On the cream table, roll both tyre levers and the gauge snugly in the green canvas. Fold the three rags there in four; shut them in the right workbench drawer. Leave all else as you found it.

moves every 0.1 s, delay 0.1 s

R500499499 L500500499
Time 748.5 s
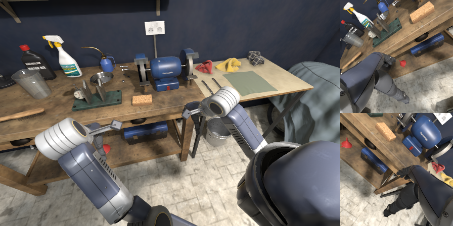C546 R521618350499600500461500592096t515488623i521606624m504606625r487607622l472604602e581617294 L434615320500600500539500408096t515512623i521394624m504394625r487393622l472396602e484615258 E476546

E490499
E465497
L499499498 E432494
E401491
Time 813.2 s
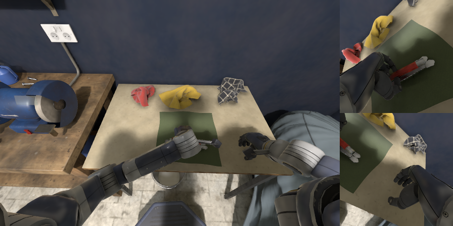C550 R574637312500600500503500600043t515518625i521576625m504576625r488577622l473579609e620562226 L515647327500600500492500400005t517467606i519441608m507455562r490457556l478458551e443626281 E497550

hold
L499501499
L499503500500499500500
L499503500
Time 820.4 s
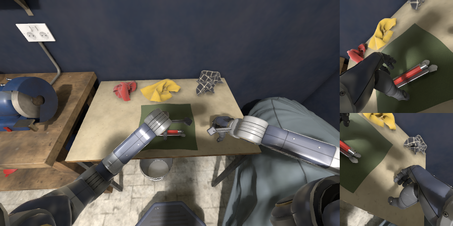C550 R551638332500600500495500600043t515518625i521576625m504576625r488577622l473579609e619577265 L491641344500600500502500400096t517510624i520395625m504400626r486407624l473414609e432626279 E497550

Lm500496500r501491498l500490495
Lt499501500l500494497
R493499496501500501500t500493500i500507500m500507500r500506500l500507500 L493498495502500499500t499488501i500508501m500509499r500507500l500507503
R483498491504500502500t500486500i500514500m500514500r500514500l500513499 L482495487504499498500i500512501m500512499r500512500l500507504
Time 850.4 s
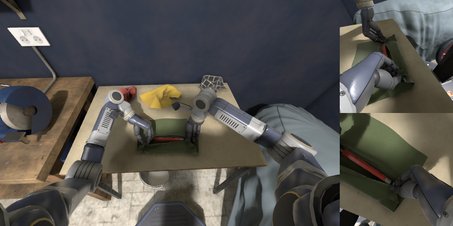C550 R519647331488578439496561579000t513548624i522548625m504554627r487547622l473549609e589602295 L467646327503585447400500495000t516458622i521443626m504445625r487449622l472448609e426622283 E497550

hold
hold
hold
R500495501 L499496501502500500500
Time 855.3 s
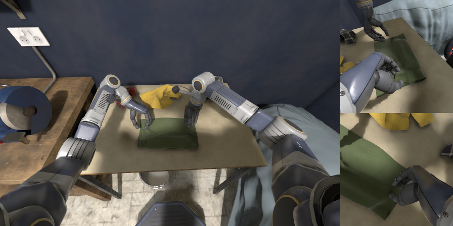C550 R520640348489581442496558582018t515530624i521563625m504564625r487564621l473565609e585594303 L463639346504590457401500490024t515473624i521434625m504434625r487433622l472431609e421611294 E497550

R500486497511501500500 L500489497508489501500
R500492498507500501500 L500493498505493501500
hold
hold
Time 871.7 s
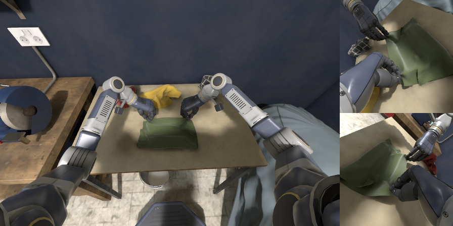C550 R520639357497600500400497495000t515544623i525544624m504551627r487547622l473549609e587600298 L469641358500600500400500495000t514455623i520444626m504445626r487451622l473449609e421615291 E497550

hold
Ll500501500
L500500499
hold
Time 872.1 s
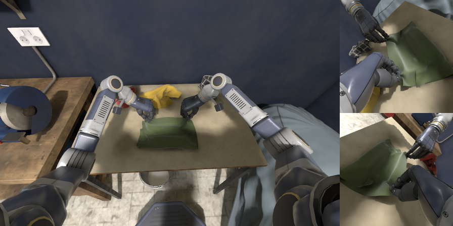C550 R520639357497600500400497495000t515544623i525544624m504551627r487547622l473549609e587600298 L469640357500600500400500495000t514455623i520444626m504445626r487451622l473450609e421615290 E497550

hold
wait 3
R501494495 L499493495
R501489492 L499487492
R501486491 L499485491
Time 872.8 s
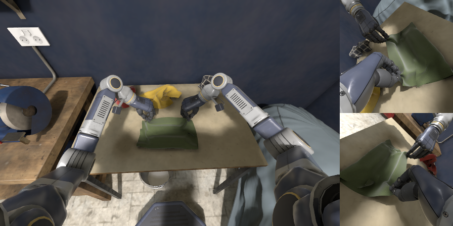C550 R521637355497600500400497495000t515544623i525544624m504551627r487547622l473549609e588600297 L469636355500600500400500495000t514455623i520444626m504445626r487451622l473450609e421615290 E497550

R501486491 L499485491
R501487491 L499485491
R501487491 L498485491
R501488489 L498487489
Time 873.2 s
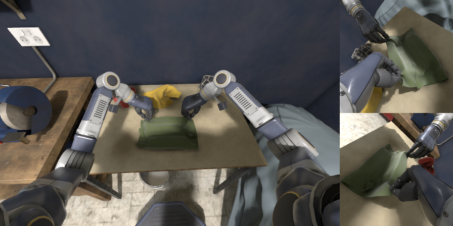C550 R521632352497600500400497495000t515544623i525544624m504551627r487547622l473549609e590599296 L469631351500600500400500495000t514455623i520444626m504445626r487451622l473450609e420615290 E497550

R502489486 L499488487
R502490485 L499490486
R502490486 L499490486
R502490486e507497496 L499490486
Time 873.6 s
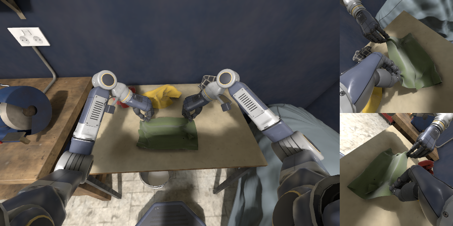C550 R521627347497600500400497495000t515544623i525544624m504551627r487547622l473549609e592600294 L469626346500600500400500495000t514455623i520444626m504445626r487451622l473450609e419616288 E497550

R502491485 L498490486
R502493485 L498492486m501509496e494500496
R502495486 L499495486e491499496
R502496486500500499500 L499496486e492500495
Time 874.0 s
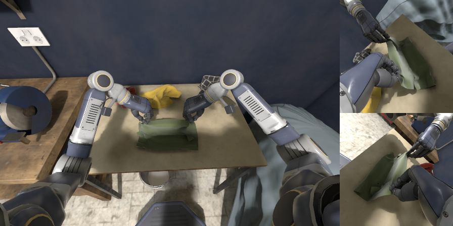C550 R521624341497600500400497495000t515545623i525544624m504551627r487547622l473549609e595600291 L469623340500600500400500495000t514455623i520444626m504445626r487451622l473450609e417617286 E497550

R502496486 L499496486i500512495e493501495
R502496486 L499495486e493500496
R502497486 L499495486e493500496
R502497486 L499495486e493499495
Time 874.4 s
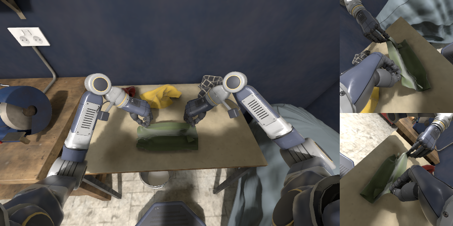C550 R522623335497600500400497494000t515545623i525544624m504551627r487547622l473549609e597601288 L469622335500600500400500495000t515454623i522444626m504447626r487451622l473450609e414617284 E497550

R502497486 L499496487e493499496
R501497491 L499498492
R500499496
L500499499
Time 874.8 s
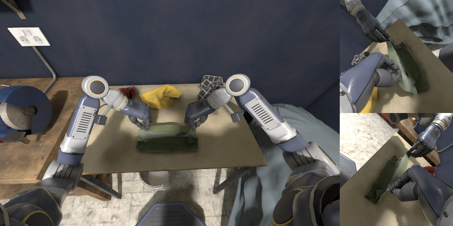C550 R522622332498600500400498495000t514545623i525544624m504551627r487547622l473549609e598601287 L469621332500600500400500495000t515452622i522443626m504451624r487451622l473450609e413617283 E497550

hold
hold
hold
hold
hold
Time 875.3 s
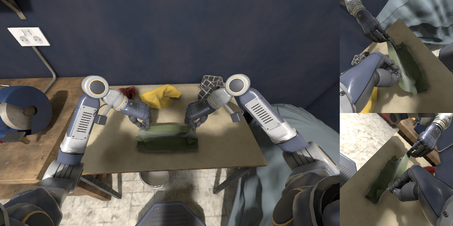C550 R522622332498600500400498495000t514545623i525544624m504551627r487547622l473549609e598601287 L469621332500600500400500495000t515452622i522443626m504451624r487451622l473450609e413617283 E497550

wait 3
Le491494501
Le479486501
Le473480501
Le472478501
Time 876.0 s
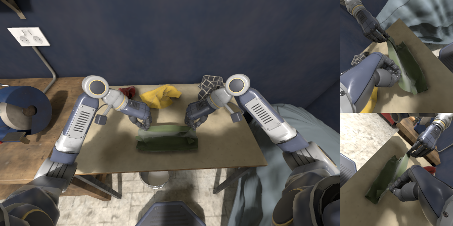C550 R522622332498600500400498495000t514545623i525544624m504551627r487547622l473549609e598601287 L469621332500600500400500495000t515452622i522443626m504451624r487451622l473450609e405612283 E497550

Le473475501
Le474473501
Le475470501
Le477468502
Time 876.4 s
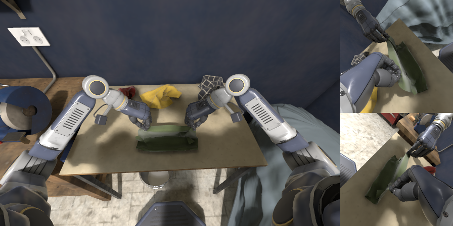C550 R522622332498600500400498495000t514545623i525544624m504551627r487547622l473549609e598601287 L469621332500600500400500495000t515452622i522443626m504451624r487451622l473450609e394601283 E497550

Le479466502
R500499498 L500499498e482465502
R500500493502500500500 L500500493502500500500e486478496
R501503487503500499500 L500502486503500500500e490495490
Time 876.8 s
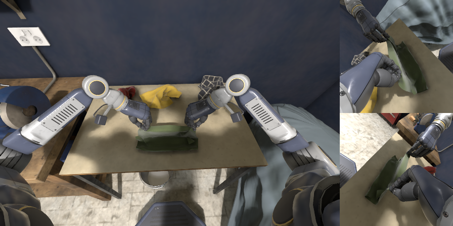C550 R522622330498600502400498495000t514545623i525544624m504551627r487547622l473549609e598602285 L469621330499600502400500495000t515452622i522443626m504451624r487451622l473450609e386588283 E497550

R501504483504500499500 L501503481504500500500e493504487
R501503482505500499500 L501503480505500500500e493506485
R500503482505500500500 L501503481505500500500
R501504483504501500500 L501504482505500500500
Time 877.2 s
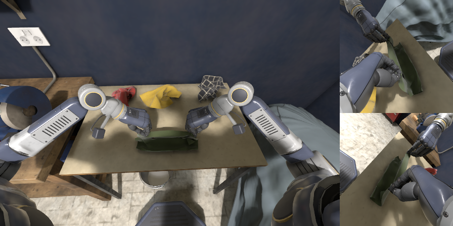C550 R522624324499600508400499494000t514545623i525544624m504551627r487547622l473549609e600606279 L469623323499600508400500495000t515452622i522443626m504451624r487451621l473450609e383590277 E497550

R501506483505501499500 L501506483505500500500
R501509484506500500500 L501509483505500500500
R501510484506499500500 L501510484506500500500
R502510484506500500500 L501510483506500501500
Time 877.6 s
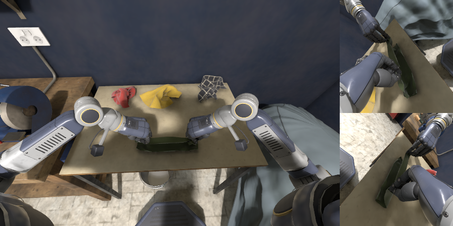C550 R523628317499598517400500495000t514545623i525544624m504551627r487547622l473549609e600611270 L469627316499598517400500495000t515452622i522443626m504451624r487451621l473450609e381594269 E497550

R501510484506500500500 L500510483506500501500
R501510484506500500500 L500510484506500500500e496506479
R501511485506500500500 L501511486506500500500
R502512487506500501500 L501513487506500501500
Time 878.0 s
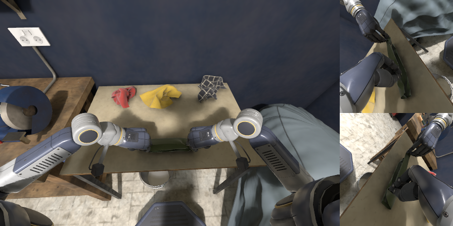C550 R523632312499597526400500495000t514545623i525544624m504551627r487547622l473549609e599617257 L470631311499597525400500495000t515452622i522442626m504451624r487451622l473450609e380598261 E497550

R502513489505500501500e499505471 L500513488506500501500
R501512489505500500500e500502472 L500513488506500500500
R501512489506500500500e499501470 L500513488506500500500
R501512489506500500500e506495471 L500513488506500500500
